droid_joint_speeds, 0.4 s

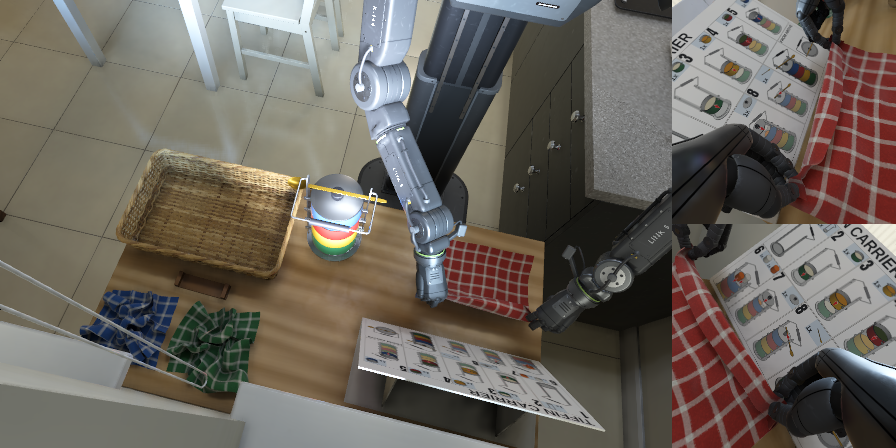R joints 22 1 -44 57 3 -37 20, 510 13 92, 0 0 -100, 91 42 0, 0, tips 16 39 103, 20 50 106, 5 43 104, -8 36 47, -18 35 43. L joints 55 38 -114 59 -10 6 87, 510 250 92, 0 0 -100, -77 64 0, 0, tips 13 -36 103, 20 -47 105, 5 -45 105, -8 -36 47, -18 -35 43. Torso joints 929. Base. Camera 842 -171 1069, -42 -5 -91, -22 97 4

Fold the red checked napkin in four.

[-0.22, -0.05, 0.12, 0.19, -0.42, -0.13, 0.35, 1.00, 0.000, 0.000, 0.000, 0.000, 0.000, 0.000, 0.000, 0.000, 0.000, 0.000, 0.000, 0.000, 0.000, 0.000, 0.000, -0.08, 0.12, 0.08, 0.21, -0.03, -0.13, -0.07, 1.00, 0.000, 0.000, 0.000, 0.000, 0.000, 0.000, 0.000, 0.000, 0.000, 0.000, 0.000, 0.000, 0.000, 0.000, 0.000, 0.000, 0.000, 0.000, 0.000]
